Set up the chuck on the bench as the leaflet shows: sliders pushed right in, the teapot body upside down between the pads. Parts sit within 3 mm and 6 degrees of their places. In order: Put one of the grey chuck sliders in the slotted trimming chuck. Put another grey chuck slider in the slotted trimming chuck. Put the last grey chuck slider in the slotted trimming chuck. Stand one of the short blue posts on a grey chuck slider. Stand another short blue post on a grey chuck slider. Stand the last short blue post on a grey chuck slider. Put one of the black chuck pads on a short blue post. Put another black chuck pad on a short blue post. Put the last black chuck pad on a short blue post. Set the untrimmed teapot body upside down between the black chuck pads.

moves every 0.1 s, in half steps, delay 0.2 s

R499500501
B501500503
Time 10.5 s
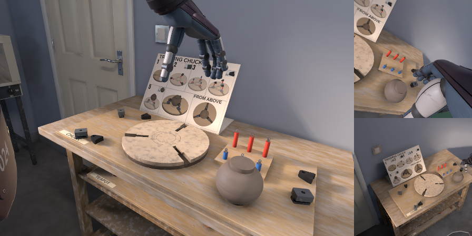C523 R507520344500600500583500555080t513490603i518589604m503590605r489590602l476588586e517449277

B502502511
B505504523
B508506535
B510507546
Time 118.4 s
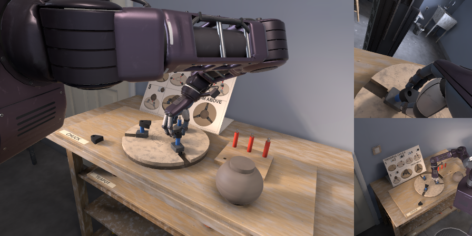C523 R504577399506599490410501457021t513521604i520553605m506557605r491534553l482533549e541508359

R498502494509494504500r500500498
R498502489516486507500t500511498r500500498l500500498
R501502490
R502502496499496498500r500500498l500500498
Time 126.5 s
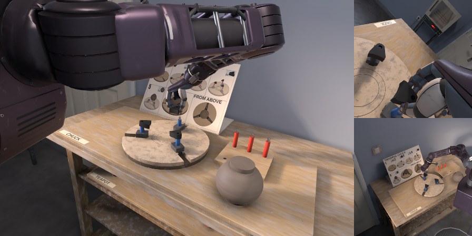C523 R504568431500600499414500550021t512519604i520555606m506551605r492536547l482535543e539502362

R497498499
hold
R497500499
R497510499499502498500
R496520500497504499500
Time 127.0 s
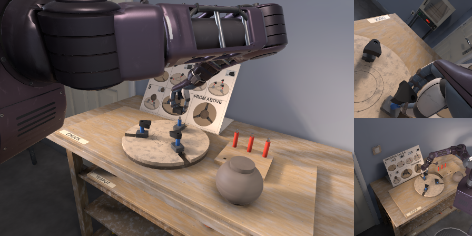C523 R505569431500600499416500554021t512519604i520555606m506551605r492536547l482535543e540502361

R496524500
R496520500
R497514499
R498512497
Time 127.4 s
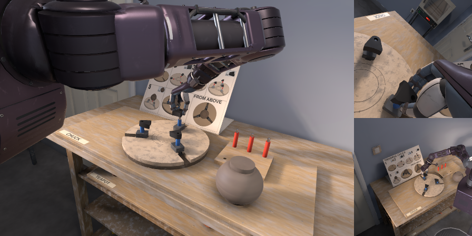C523 R505572431500600498417501556021t512519604i520555606m506551605r492536547l482535543e539503362

R498512497502500499500
R498512497503500498500
R496512498508500495500
R495510496512500493500
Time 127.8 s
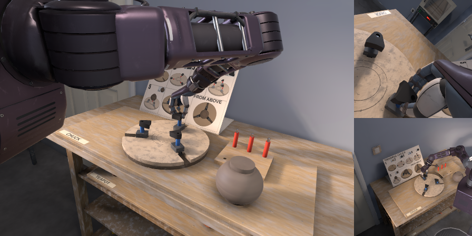C523 R505575431500600498417501556021t512519604i520555606m506551605r492536547l482535543e539505362

R498506497512500493500
R502500496508502495500
hold
hold
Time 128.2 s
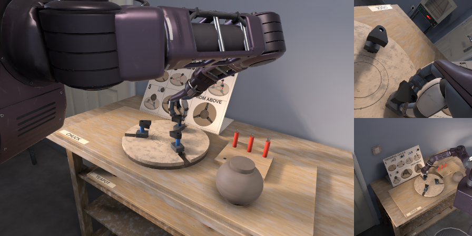C523 R505577431504600505417501556021t512519604i520555606m506551605r492536547l482535543e540505361

hold
R498500501t502510498i499494499m499496499
R497500502t501503500i500498500m500499500
Rt500499500i500501500m500501500
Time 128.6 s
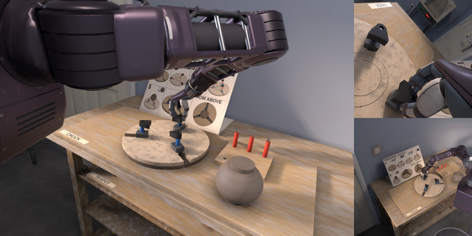C523 R506577431505600506417501556021t512519604i520555606m506551605r492536547l482535543e540505360

Rt499497500i500503500m500503500
Rt500495500i500505500m500505500
Rt500491500i500510500m500514500r500500503l501498502
Rt500496500m500512500r500499503l500499502
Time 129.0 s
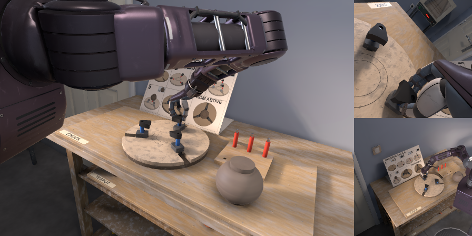C523 R505577431505600506417501556024t512517605i520556606m506552605r492536547l482535543e540505360

Rr500498506l500498505
Ri500501500r500500504l500499504
R500486493t500492500i500509500m500510500r500500503l500500502
R505462482500498500500t500481500i499517500m500519500r500500502l501500501
